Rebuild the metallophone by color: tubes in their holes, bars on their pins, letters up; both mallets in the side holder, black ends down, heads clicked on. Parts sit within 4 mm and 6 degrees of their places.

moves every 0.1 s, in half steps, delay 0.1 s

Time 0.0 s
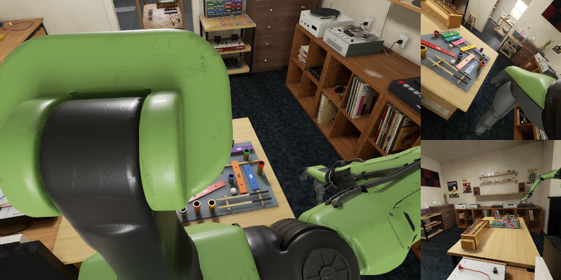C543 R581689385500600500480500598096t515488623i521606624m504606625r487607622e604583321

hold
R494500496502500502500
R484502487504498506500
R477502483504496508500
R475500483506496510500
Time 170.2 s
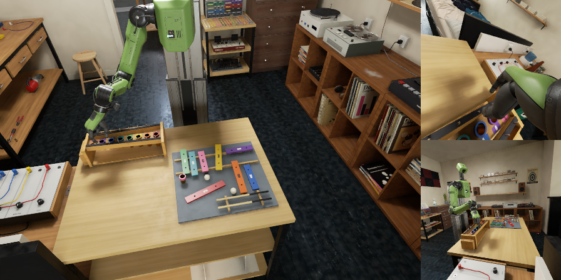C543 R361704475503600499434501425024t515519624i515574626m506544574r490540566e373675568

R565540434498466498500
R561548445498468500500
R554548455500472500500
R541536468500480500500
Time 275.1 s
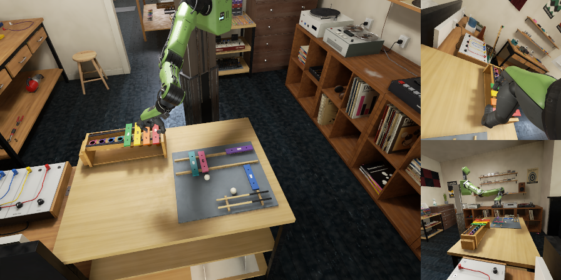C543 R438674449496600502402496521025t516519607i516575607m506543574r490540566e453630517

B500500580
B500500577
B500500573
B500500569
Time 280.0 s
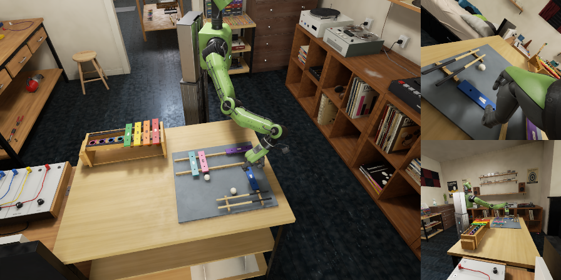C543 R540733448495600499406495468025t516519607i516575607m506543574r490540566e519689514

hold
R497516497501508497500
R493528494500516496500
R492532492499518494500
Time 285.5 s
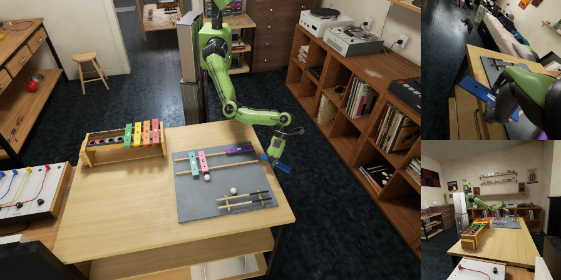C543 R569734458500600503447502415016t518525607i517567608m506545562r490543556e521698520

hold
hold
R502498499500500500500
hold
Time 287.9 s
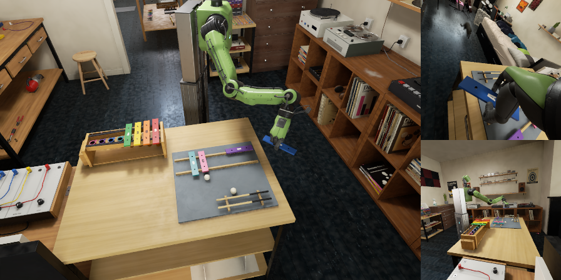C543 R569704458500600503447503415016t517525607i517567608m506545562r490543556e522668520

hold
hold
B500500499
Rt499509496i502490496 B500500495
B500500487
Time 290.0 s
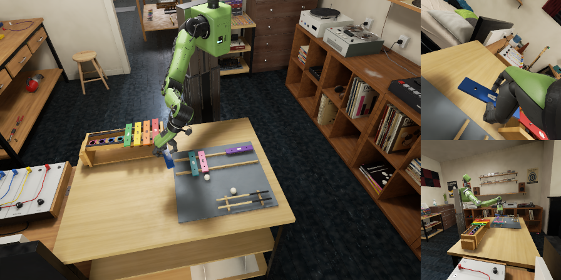C543 R437704449502600502405502470016t516525607i518567609m506545562r490543556e445668525

B500500418
B500500420
B500500423
B500500427
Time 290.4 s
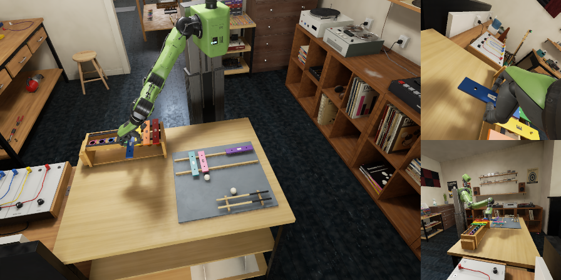C543 R394704467502600502400502494016t516525607i518567609m506545562r490543556e420668540

B500500432
B500500436
R502498500t501508496 B500500442
B500500448
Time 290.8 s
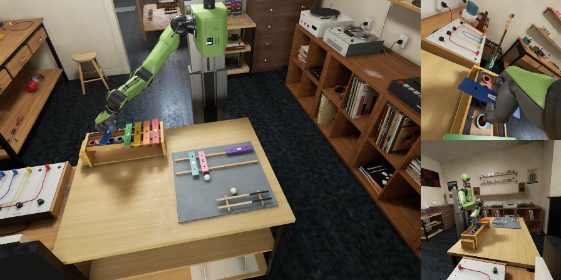C543 R363704490503600501401502514016t516525607i518567609m506545562r490543556e402668557

B500500455
B500500462
R502498500 B500500469
B500500477
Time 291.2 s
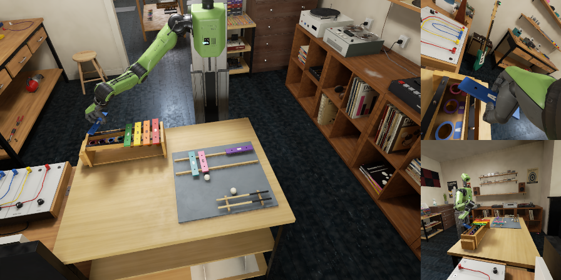C543 R345704508503600501404502527016t516525607i518567609m506545562r490543556e393668570

R504498499 B500500485
B500500493
hold
hold
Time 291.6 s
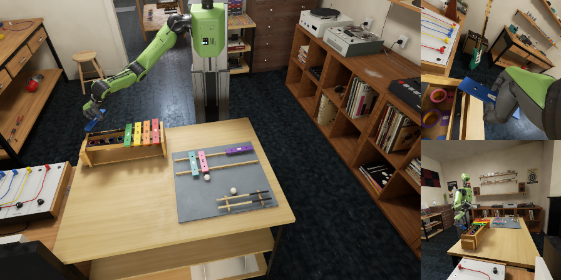C543 R341704514503600501405503530016t516525607i518567609m506545562r490543556e390668575

R514498486498492500500
R527500469496482501500
R541500457492474501500
R549500451492470501500
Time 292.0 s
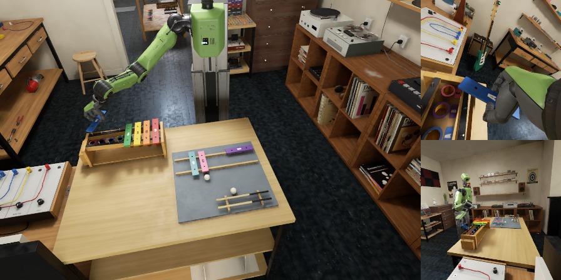C543 R345704509503600499402503522016t516525607i518567609m506545562r490543556e391669574

R550500449492470499500
R552502449490470500500
R552504449490468502500
R551512453490470502500
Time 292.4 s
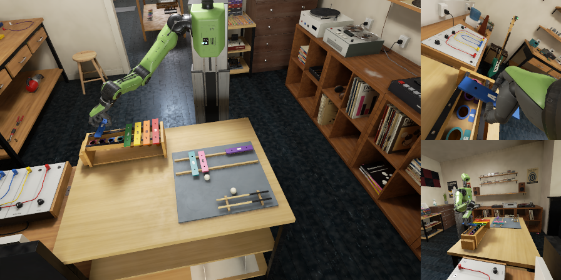C543 R356705498503600493400503499016t516525607i518567609m506545562r490543556e395673573

R537524465492478501500
R523534480496486501500
R511526490498492500500
hold
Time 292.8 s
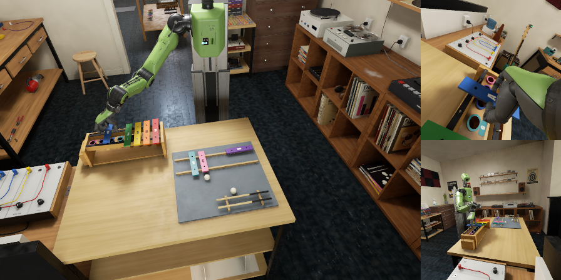C543 R363710492504599489401503483016t516525607i518567609m506545562r490543556e399677574

hold
hold
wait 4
R500504502
R500510502
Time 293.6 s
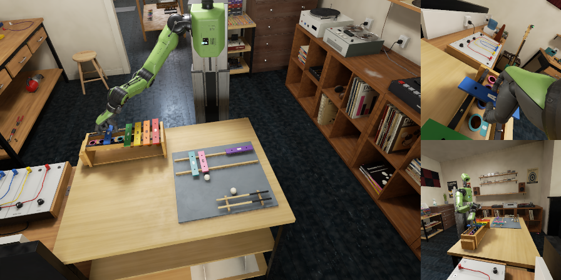C543 R363711492504599488402502483016t516525607i518567609m506545562r490543556e400678574

R500514502
R500514502498500500500
R502518502t501508497i501490495
R502520500498500498500
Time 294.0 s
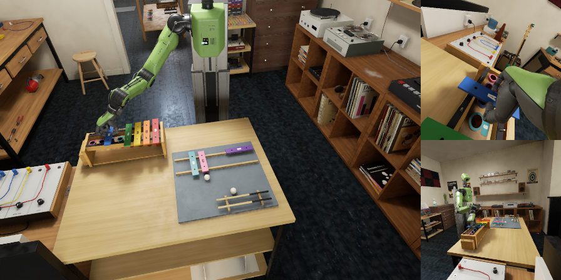C543 R363714492504599487402502483016t516525607i518567609m506545562r490543556e400678575

R500514500
hold
hold
hold
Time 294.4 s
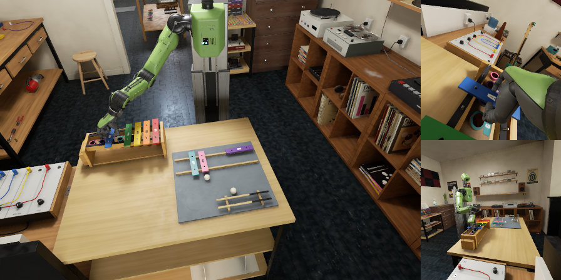C543 R363716492505599487402502483016t517525607i517567608m506545562r490543556e401679575

Rt501504498i501495498
Rt501500500i500499500
Rt500498500i500501500
Rt499497500i500503500
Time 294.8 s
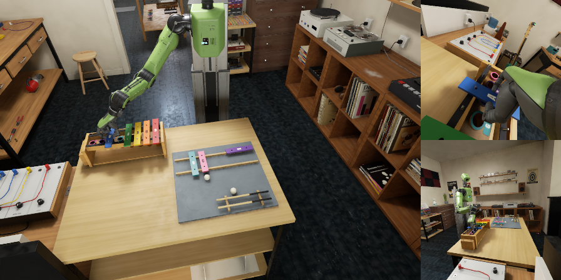C543 R363716492505599487402502483017t517525607i517568609m506545562r490543556e401679575

Rt499496500i500504500
Rt499494500i499507499m500499503r500499502
Rt499497499i499505499m500499506r500498506
Rt500499499r500497507
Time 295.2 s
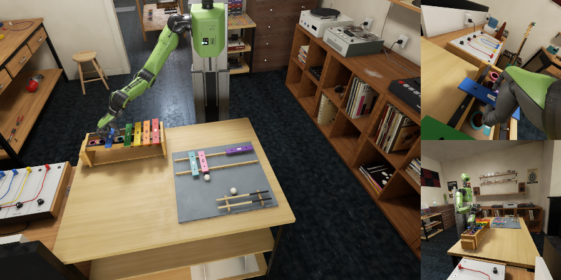C543 R363716492505599487402502483025t516519607i517573608m506544564r490543557e401679575

Rm500500506r500498506
Rm500500506r500499505
R500494500500500500500
R502484500m500500503
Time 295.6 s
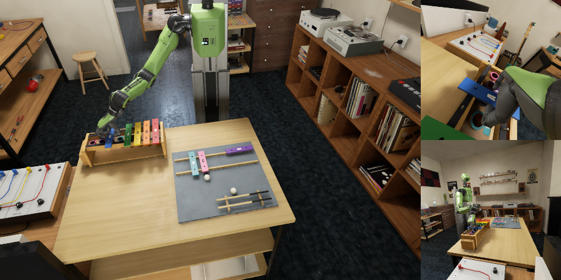C543 R363716492505599487402502483025t516519606i516575608m506544572r490540565e401679575

R502472500500502502500
R500462500m500500501
R500454500
R500450500502502502500
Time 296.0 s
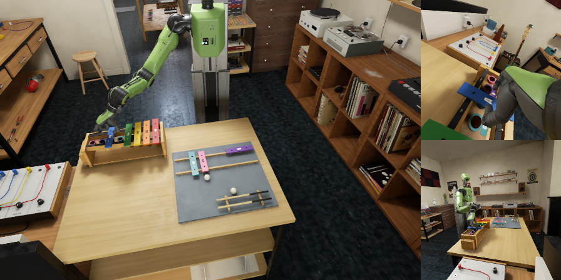C543 R363709492504599487401501484025t516519606i516575608m506544574r490540566e400678575

R500462500
R500482500500502500500
hold
R500500500
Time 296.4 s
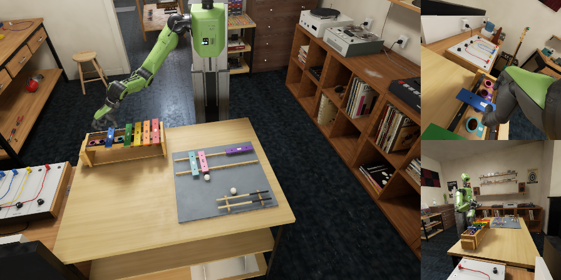C543 R363703492503599487401501485025t516519606i516575608m506544574r490540566e399676573

hold
Rt500500501i500501502
R502500500t501496509i499507510
Rt502486516i498518516
Rt499475516i499524514
Rt498473508i500519506
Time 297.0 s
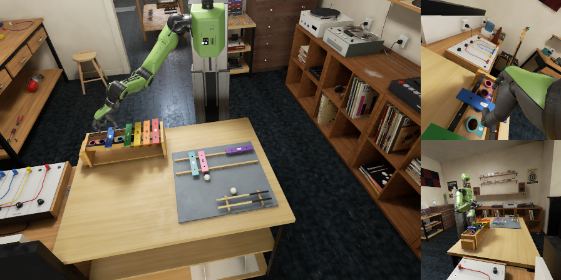C543 R363703492503599487401501485040t518511619i514588622m506544574r490540566e399676573

Rt499482501i501510500
Rt499492499i501504499
hold
Rt499499500i500505498
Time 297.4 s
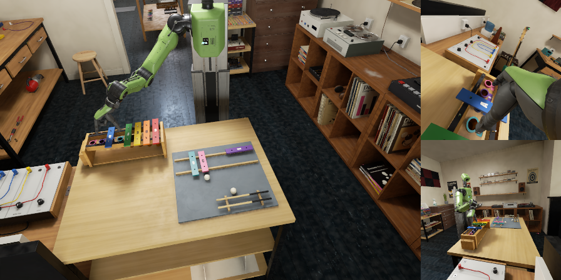C543 R363703492503599487401501485069t516488623i515602625m506544574r490540566e399676573

hold
hold
R501498516500510500500t500508501i500493500
R502496534498520500500t500511501i500489500
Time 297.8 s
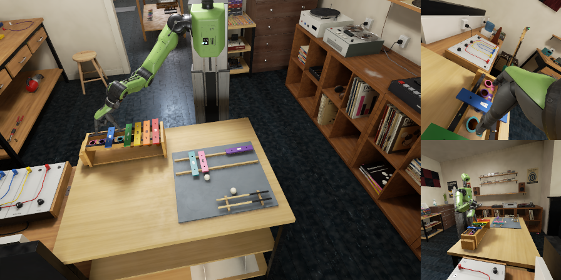C543 R363703492503599487401501486069t515488623i515601625m506544574r490540566e399676573

R502496550496526501500t500512501
R506496558498532500500t500512500i500489500
R510496561498534500500t500512500i500487500
R514494559498534500500t500513500i500487500
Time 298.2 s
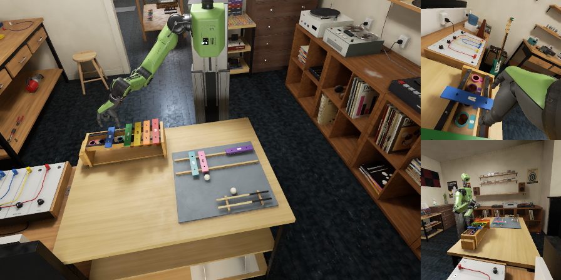C543 R364702503500599485400501507047t515503624i515588625m506544574r490540566e396678579

R515494552498532500500t500512500i500488500
R513494542500526500500t500511500i500495500
R508496525500514500500t500499500i500499500
Rt500509499i501489498m500500499r500500499
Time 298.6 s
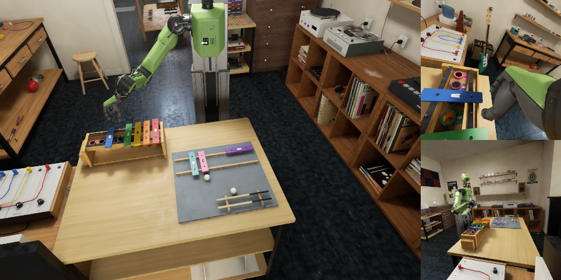C543 R366701513496599483404501527027t515517624i515575625m506544574r490540566e394679584

Rt500501500i500498500m500499500r500500501
R500500500502500500500t500504500
Rm500500501r500500501
B500500505
